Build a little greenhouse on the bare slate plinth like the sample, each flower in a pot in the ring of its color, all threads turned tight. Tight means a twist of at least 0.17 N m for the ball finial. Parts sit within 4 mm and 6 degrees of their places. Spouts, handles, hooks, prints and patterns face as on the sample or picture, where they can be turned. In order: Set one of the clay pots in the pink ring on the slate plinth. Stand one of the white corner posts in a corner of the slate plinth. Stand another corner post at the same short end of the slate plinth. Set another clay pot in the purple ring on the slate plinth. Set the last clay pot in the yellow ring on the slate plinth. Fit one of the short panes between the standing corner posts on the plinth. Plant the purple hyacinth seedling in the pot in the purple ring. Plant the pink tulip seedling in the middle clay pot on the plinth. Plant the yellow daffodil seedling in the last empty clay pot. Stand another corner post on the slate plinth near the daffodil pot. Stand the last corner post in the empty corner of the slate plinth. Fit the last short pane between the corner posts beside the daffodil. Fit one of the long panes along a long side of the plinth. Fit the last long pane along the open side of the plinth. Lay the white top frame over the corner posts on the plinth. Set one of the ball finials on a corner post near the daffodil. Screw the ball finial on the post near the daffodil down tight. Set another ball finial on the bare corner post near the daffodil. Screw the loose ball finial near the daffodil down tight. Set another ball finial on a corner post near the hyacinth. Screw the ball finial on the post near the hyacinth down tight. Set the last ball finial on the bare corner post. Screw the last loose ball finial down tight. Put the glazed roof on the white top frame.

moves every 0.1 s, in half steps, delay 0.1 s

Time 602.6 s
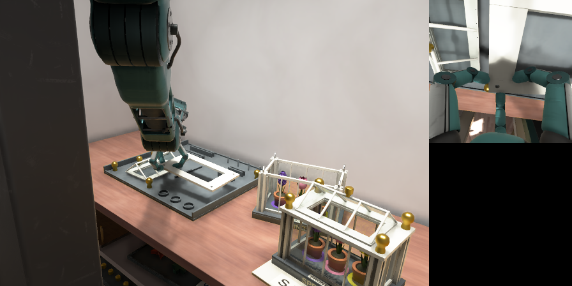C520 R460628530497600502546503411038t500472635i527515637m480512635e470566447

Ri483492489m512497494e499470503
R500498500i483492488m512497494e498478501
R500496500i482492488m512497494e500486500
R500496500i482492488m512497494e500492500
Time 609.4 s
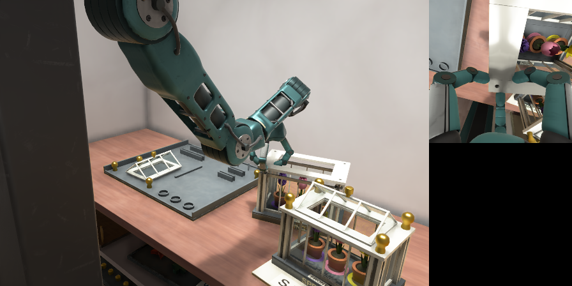C520 R539606484499600497565498424038t500471636i526515636m480512636e508565426

Ri482493489m513499494
Ri482493489m513499494
Ri482493489m513499494
Ri482493489m513499494
Ri482493489m513499494
Ri482493489m513499494
R500500500i482493489m513499494
R500508500i482493489m513499494
R499514498499502498500i482493489m513499494
R499516498i482493489m513499494
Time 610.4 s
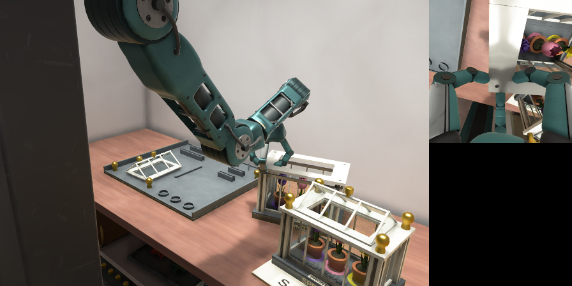C520 R539606484499600497565498424038t500471636i526515636m480512636e507565426

R500514500i482493489m513499494
Ri482493489m513499494
Ri482493489m513499494
Ri482493489m513499494
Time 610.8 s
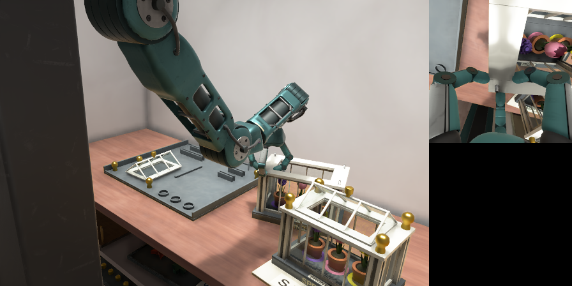C520 R539609483499600496565497424038t500471636i526515636m480512636e507566425

Ri482493489m513499494
Ri482493489m513499494
Ri482493489m513499494
Ri482493489m513499494
Ri482493489m513499494
Rt500505498i487495493m509498496
Rt500501499i496498498m503500499
Rt500499500i500500501m499500500
R500500500t500499500i501500500m499501500
Rt500498500i501501501m498501500
Rt500498500i501501502m498501500
